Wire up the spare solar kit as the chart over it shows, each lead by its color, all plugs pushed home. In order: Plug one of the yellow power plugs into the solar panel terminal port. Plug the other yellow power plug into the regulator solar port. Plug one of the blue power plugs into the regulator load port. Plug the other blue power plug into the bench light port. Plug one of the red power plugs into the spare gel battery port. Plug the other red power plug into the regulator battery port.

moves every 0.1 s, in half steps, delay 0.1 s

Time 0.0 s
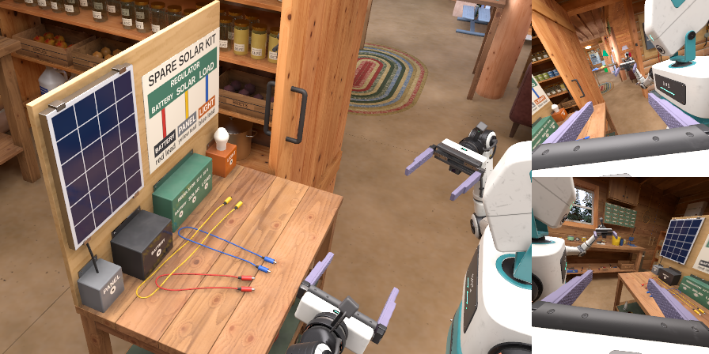C536 R620696517428514432432500573128e691757550 L557684422547518587586514451128e566729336

hold
R500496500 L500496500
R500486500e500486500 L500486500e500486500
R500474500e500474498 L500474500e500474500
R500462500e500462498 L500464500e500462500
R500454500e500454502 L500454500e500454502
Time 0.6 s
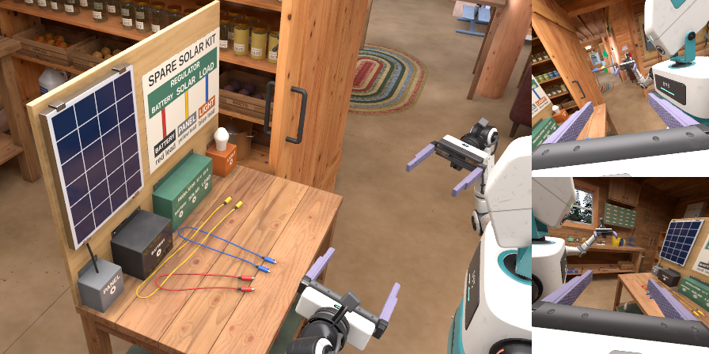C536 R620690517428514432432500573128e691751550 L557678422547518587586514451128e566724336

R500444500e500446508 L500444500e495448503
R500450500e501450506 L500450500e497454503
R500458500e500458502 L500458500e500458500
R500464500e499464498 L500462500e502462499
R500462500e499462498 L500462500e500462498
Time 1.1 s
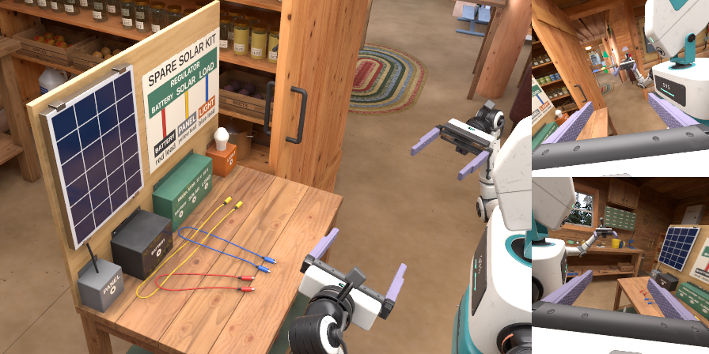C536 R620678517428514432432500573128e691740551 L557666422547518587586514451128e565714336

R500460500e500460498 L500460500e500460500
R500456500e500458500 L500456500e500458500
R500458500e500460500 L500458500e500458500
R500460500e500460500 L500460500e500460500
R500462500e500462498 L500462500e500462498
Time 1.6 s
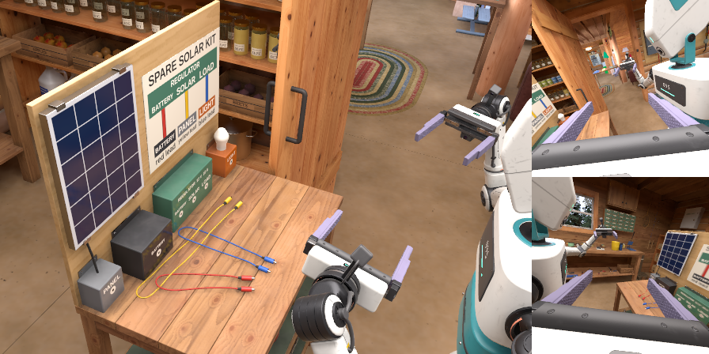C536 R620667517428514432432500573128e691729551 L558655422547518587586514451128e565702336

R500460500e500460498 L500460500e500460500
R500462500e501462496 L500462500e502460499
R500470500e500470492 L500470500e505464495
R500484500e499482494 L500482500e505478495
R500494500
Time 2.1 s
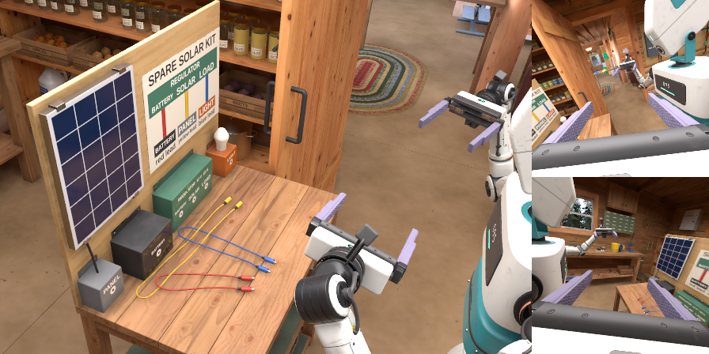C536 R620658517428514432432500573128e691719550 L557645422547518587586514451128e566692336

hold
hold
hold
L500500500
B501500499
B503500493
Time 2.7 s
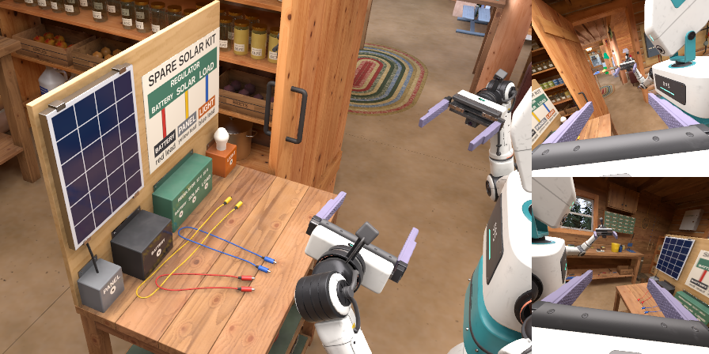C536 R620657517428514432432500573128e691718550 L557645422547518587586514451128e566691336

B507500483
B511500472
B515499462
R500500502 L500500502 B519499454
B523499446
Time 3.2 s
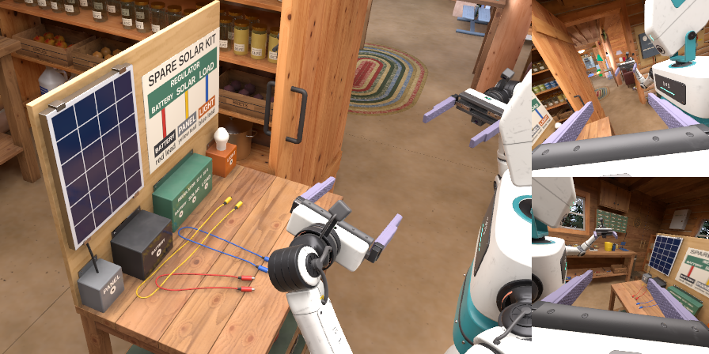C536 R623657522421514440439500579128e696718549 L552645434555518582581514443128e554691345

L499500504 B526499439
R500500500 B528498432
B529498428
B531498424
B532498422
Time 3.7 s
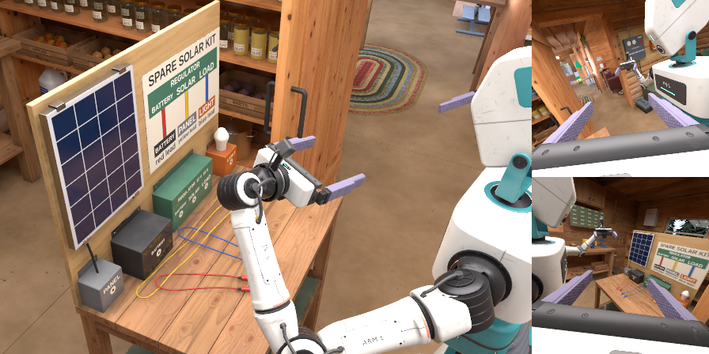C536 R635657536409514461461500592128e711718544 L544645469574518565564514424128e525691380

B532497421
B532497421
B532498423
L500500500500500500500 B530498426
R500500500 B528498430
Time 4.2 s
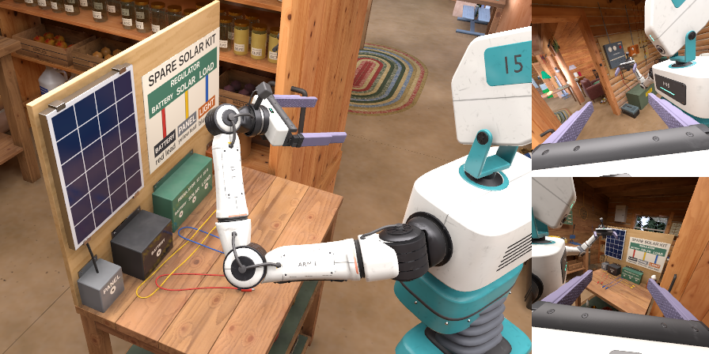C536 R652657548402514490490500599128e728718533 L545645511590518541539514409128e501691432

B526498435
B524499442
B521499450
B517500459
L499498498 B513500468
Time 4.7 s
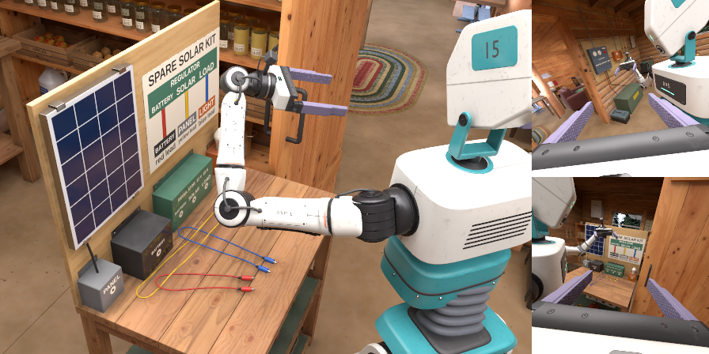C536 R668657553402514513514500599128e739718519 L556645542597518518516513402128e494691481

R499500498 B509500478
B505500488
R498500500
L499500498
hold
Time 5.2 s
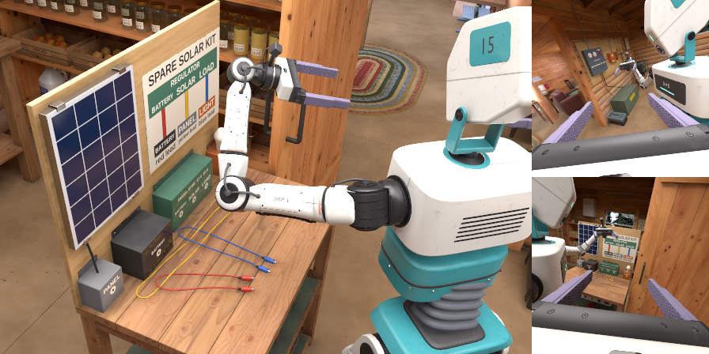C536 R671657554403514518518500598128e740718516 L558645547597518514512514402128e494691489

hold
hold
L474514504499494506460
L447532508495486511460
L427556512494478515460
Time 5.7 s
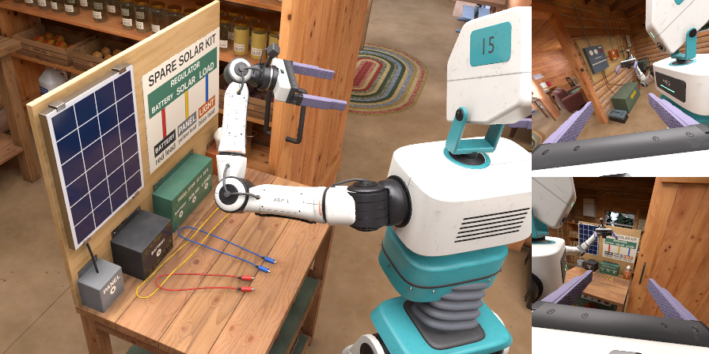C536 R671658554403514518518500598128e740718516 L554647548596521517515513402127e493690488

L419578514494474519460
L419594514491474521460
L425600514489472520460
L429604514487472522460
L434606511487472522480
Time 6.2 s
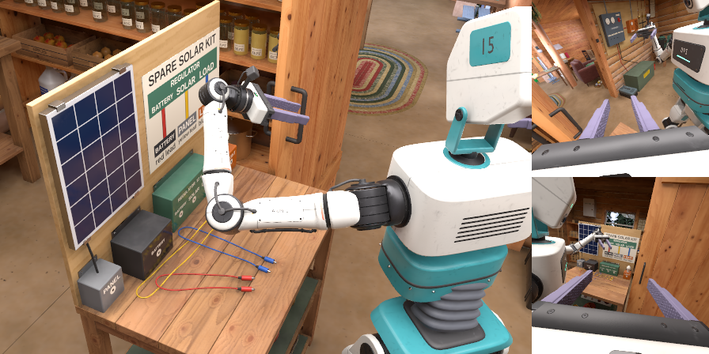C536 R671657554403514518518500598128e740718517 L533671552584538537537510407039e489691470

L436608512485472519500
L438608510485472519500
L440610511484472517500
L440610511484472517500e501462451
L440610511484472517500
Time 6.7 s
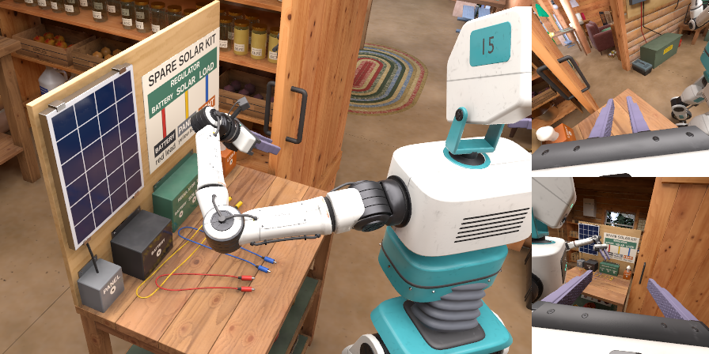C536 R671657554403514518518500598128e740718517 L514704556562559551560505420030e488684450

L442610509482472516500
L442612511480472514500
L442612511480470514500
L442612511481470512500
L442608509481472512500
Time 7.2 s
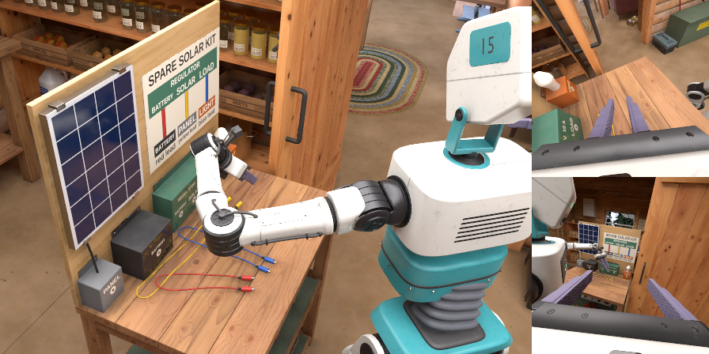C536 R671657554403514518518500598128e740718517 L498734558540575553579501438030e489686450

L446590510481476510500
L455570508486480507500
L470544505491488504500
L483522502495494503500
hold
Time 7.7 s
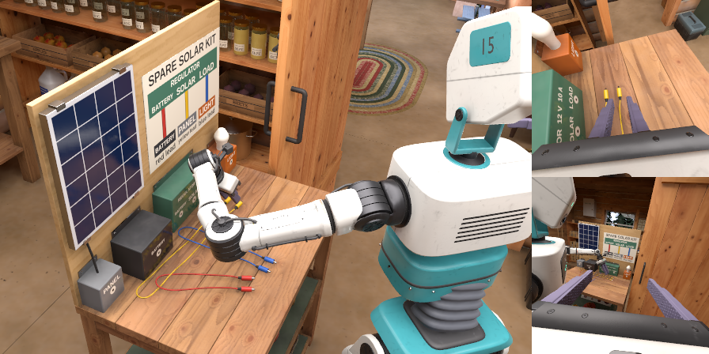C536 R671657554403514518518500598128e740718517 L488751560528583549587500451030e490694455

L498502500500498502500
hold
L500500500
L503500505
L513504522
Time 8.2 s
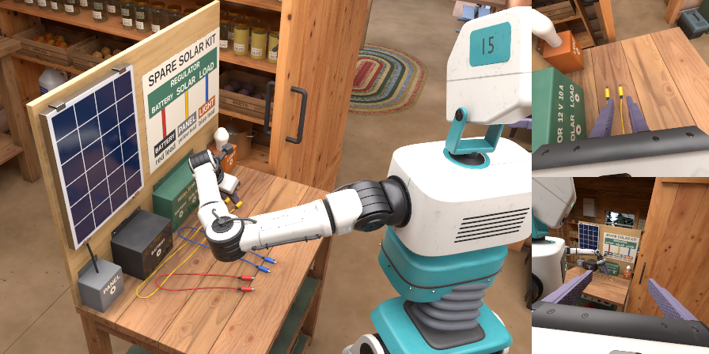C536 R671657554403514518518500598128e740718517 L488751560527583549587500451030e490694455

L524514540
L525534545
L522548538
L513544524500500500500
L504532509
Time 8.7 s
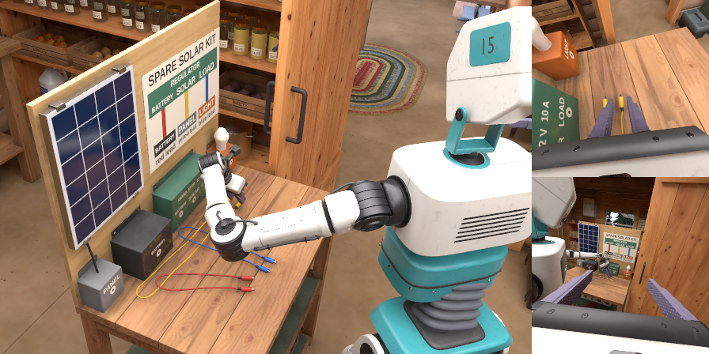C536 R671657554403514518518500598128e740718517 L494760570528583549587500451030e493704464

L500516500
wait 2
L500500500
hold
L500504500
L500508500
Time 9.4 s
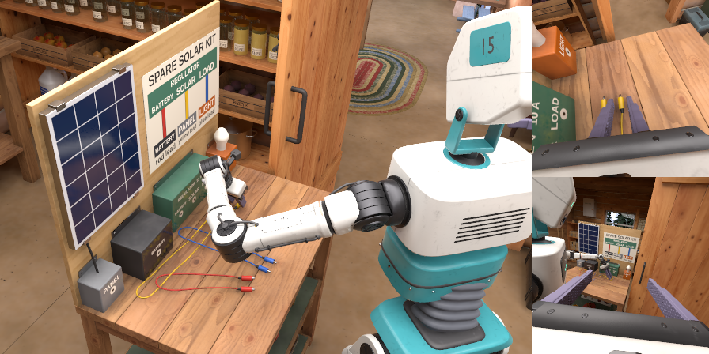C536 R671657554403514518518500598128e740718517 L494762570527583549587500451030e493704464

L500510500
L500510500
L500508500
L500508500
L500510500
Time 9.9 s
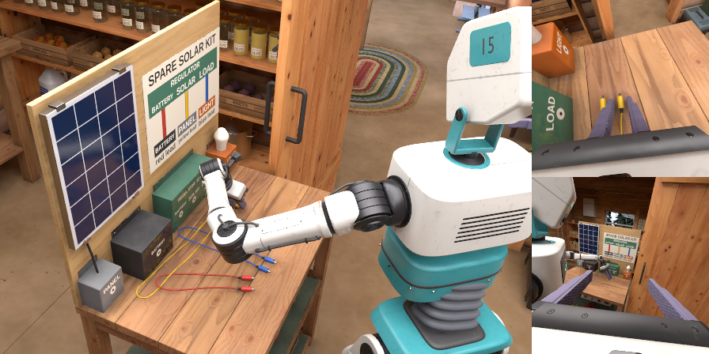C536 R671657554403514518518500598128e740718517 L494765570527583549587500451030e494705464

L500510500
L500508500
L500512500
L500500500
hold
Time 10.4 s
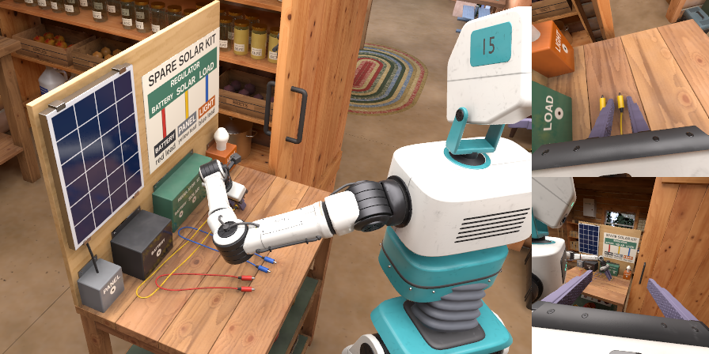C536 R671657554403514518518500598128e740718517 L494766570527583549587500451030e494706464

hold
hold
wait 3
L500500502500500500471
hold
hold
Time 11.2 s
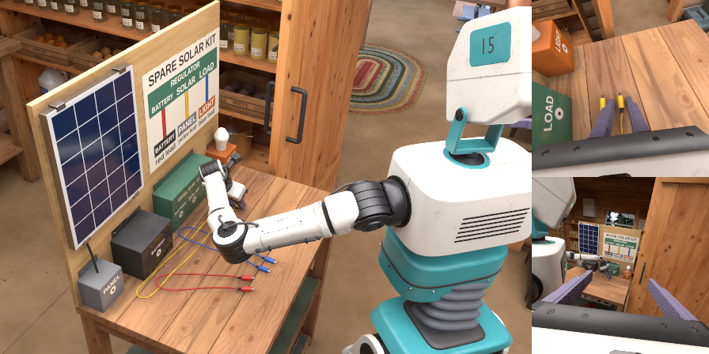C536 R671657554403514518518500598128e740718517 L493765570527583549587500451019e494706465

L502500500
hold
hold
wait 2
L499476496500498500500
L494450488500494500500
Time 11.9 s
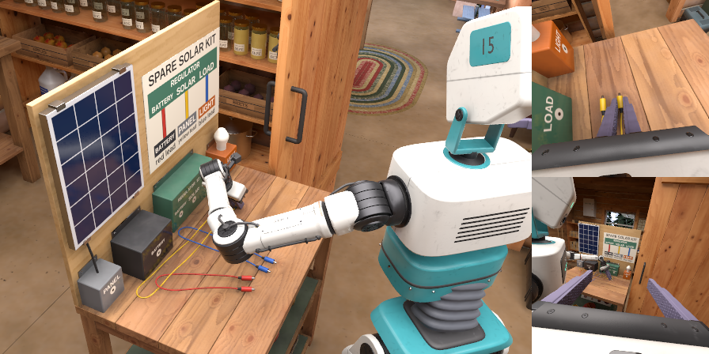C536 R671657554403514518518500598128e740718517 L494765570527583549587500451013e493705464

L479424468500480502500
L469410448500466502500
L467416437502464500500
L469434437502468500500
L468444433500470500500e509326443
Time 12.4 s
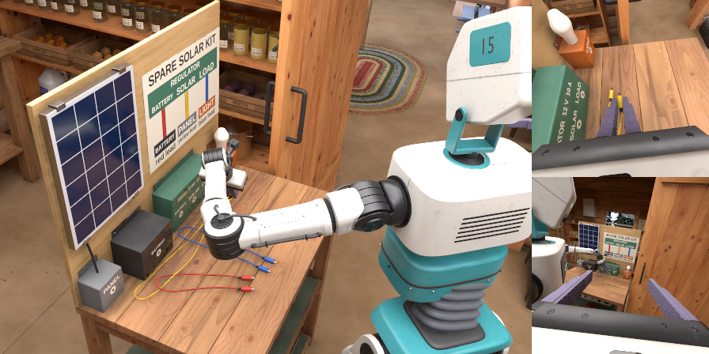C536 R671657554403514518518500598128e740718517 L488746560514583554596502471013e489686450

L459444419500466502500e533328448
L445444401500460502500e553352440
L443456392500458502500e562384443
L443466392500458502500
L443476392498458501500
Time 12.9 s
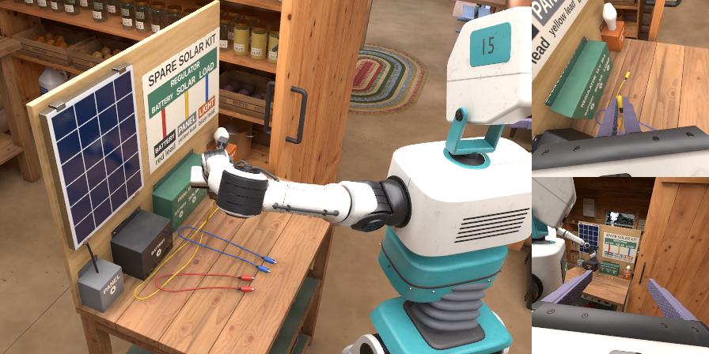C536 R671657554403514518518500598128e740718517 L476732537494583556600504506013e499644434

L443484390498460501500
L444494388497460503500
L444504388497458503500
L443514390497458503500
L443522392498460501500
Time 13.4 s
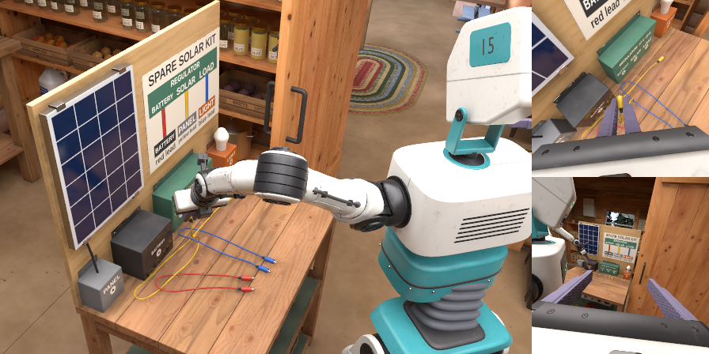C536 R671657554403514518518500598128e740718517 L459729504469583547588506548013e516626425

L441532392498458501500
L442542394496458501500
L442550403495458503500
L441558408497458503500
L437568416497458503500
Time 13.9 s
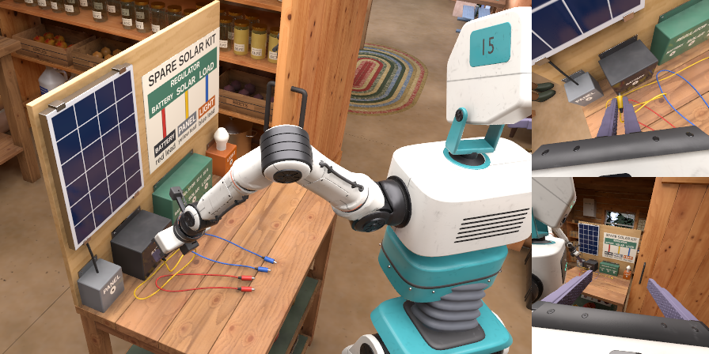C536 R671657554403514518518500598128e740718517 L443740476453583530563508577013e511622440

L436570430495462503500
L442560456496468501500
L454544479498478501500
L472524496
L487508503500498500500
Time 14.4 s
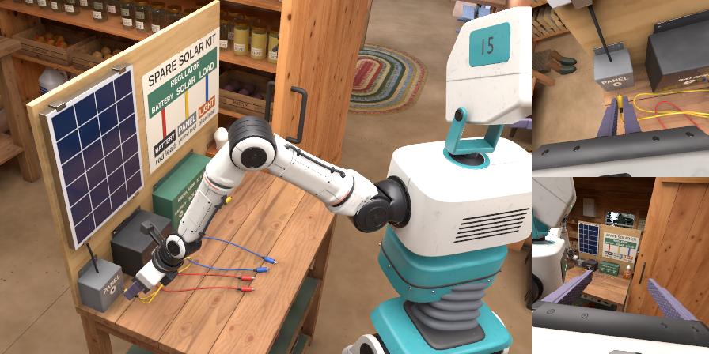C536 R671657554403514518518500598128e740718517 L428755463445583514539511592013e499633454

L495502503
hold
hold
hold
hold
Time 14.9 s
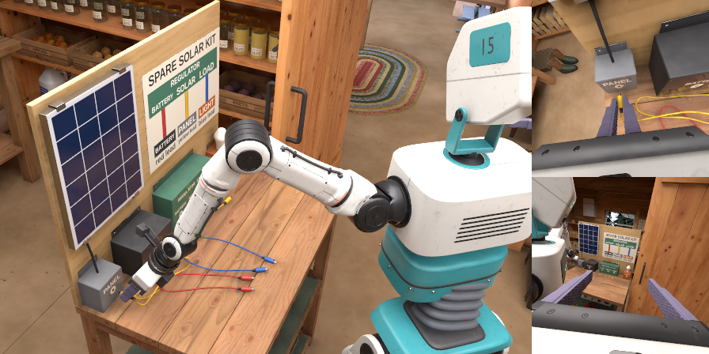C536 R671657554403514518518500598128e740718517 L427756464445583514538510592013e498633454

hold
hold
hold
hold
hold
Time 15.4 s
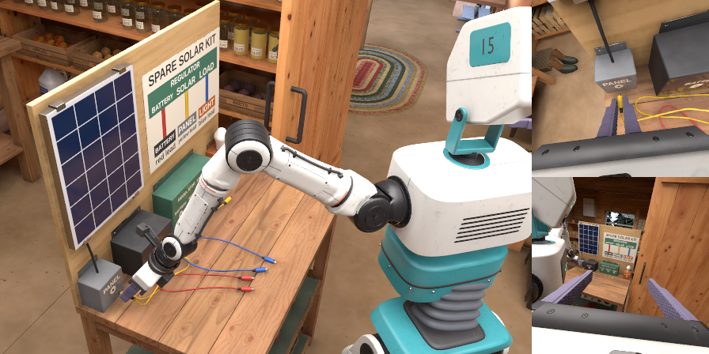C536 R671657554403514518518500598128e740718517 L427756464445583514539510592013e498633454

hold
L488500506
L475500511
L475500511500502500500
L484500507
L486498507
